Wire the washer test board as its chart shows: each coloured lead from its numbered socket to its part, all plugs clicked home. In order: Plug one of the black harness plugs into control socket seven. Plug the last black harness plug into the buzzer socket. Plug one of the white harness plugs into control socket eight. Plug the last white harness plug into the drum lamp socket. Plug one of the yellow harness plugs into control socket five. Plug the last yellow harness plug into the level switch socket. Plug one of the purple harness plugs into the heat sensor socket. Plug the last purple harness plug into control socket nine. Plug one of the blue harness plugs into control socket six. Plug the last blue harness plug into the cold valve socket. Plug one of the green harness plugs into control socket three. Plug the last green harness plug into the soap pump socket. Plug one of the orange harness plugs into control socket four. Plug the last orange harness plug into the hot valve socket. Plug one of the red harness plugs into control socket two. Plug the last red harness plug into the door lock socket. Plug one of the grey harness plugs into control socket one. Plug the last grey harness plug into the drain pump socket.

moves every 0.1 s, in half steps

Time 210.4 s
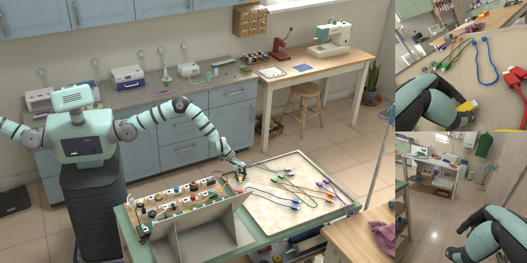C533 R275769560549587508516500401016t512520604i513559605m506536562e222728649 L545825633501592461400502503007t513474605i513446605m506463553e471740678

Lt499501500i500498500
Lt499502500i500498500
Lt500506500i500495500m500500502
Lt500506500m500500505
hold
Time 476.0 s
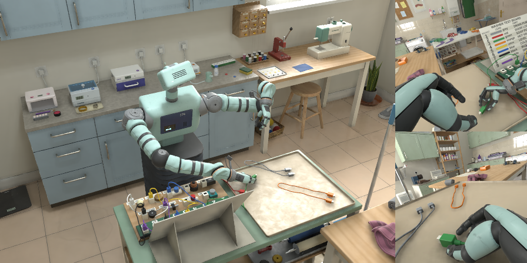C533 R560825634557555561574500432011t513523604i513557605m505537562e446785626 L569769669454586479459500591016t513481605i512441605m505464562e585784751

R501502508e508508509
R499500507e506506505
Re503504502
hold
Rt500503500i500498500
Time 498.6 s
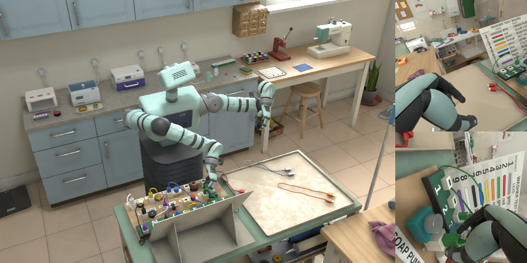C533 R501812600451581469533484407015t513520604i513559605m505536562e449742631 L569769669454586479459500591016t513481605i512441605m505464562e585784751

R520452513501502496500m500500501
R522426507505508484500
R520410498508514473500
R506418482510518465500
R492434468510522457500
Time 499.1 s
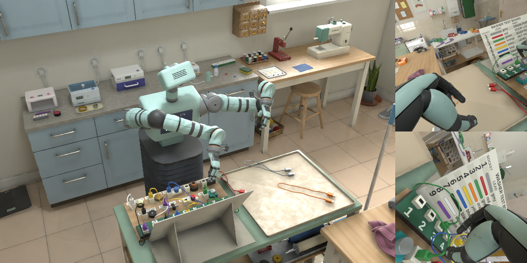C533 R506793599468592479518484403015t513520604i513559605m505536562e445733632 L569769669454586479459500591016t513481605i512441605m505464562e585784751

R485450461508522453500
R485466458507522452500
R485476458506520454500
R483484456504520455500
R483490456501520453500
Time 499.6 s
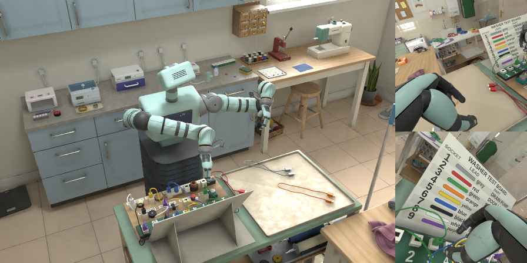C533 R504786587508599488492488401015t513520604i513559605m505536562e430730625 L569769669454586479459500591016t513481605i512441605m505464562e585785751

R483494456500520452500
R483496456498518453500
R482500455497518455500
R484500455494518455500
R485500458491518453500
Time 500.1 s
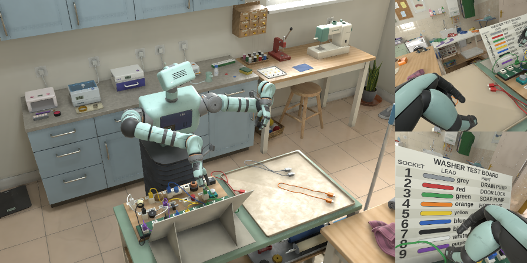C533 R502786576544588482472494404015t513520604i513559605m505536562e416735620 L569769669454586479459500591016t513481605i512441605m505464562e585785751

R485500458488518453500
R485502461489518456500
R490504467490514461500e476558479
R492502471489512466500e469616468
R491500473488510470500e471636472
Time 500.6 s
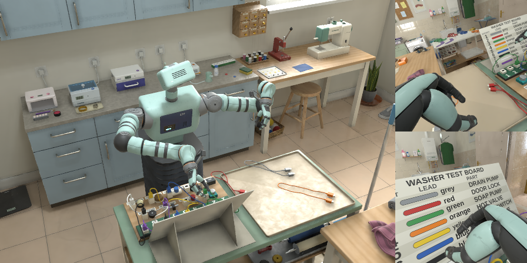C533 R501786565570563466457499410015t513520604i513559605m505536562e407750614 L569769669454586479459500591016t513481605i512441605m505464562e585785751

R487502475488510476500e483616486
R491500485491506485500e494572495
R495498496495504494500
hold
hold
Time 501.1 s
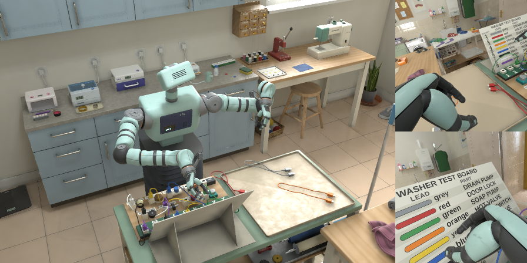C533 R499786561575552459452499412015t513520604i513559605m505536562e405767612 L569769669454586479459500591016t513481605i512441605m505464562e585785751

hold
hold
B500501500
B501505500
B502512500
B502520500
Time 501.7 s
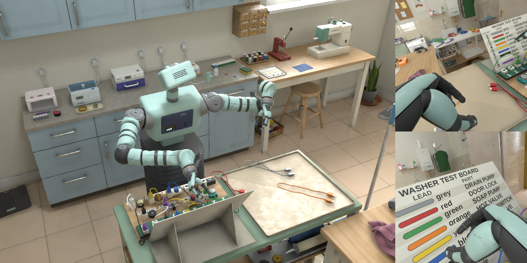C533 R502786562575552459452499412015t513520604i513559605m505536562e407767613 L571769669454587479459500591016t513481605i512441605m505464562e588785752

B503528499
B504535499
B505541499
B506548499
B506553499
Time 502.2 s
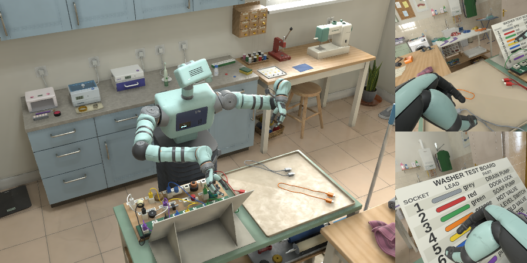C533 R523786568575552459452499412015t513520604i513559605m505536562e426767619 L593769676454586479459500591016t513481605i512441605m505464562e607785757

B507558499
B507562499
B507565499
B508568499
B509569499
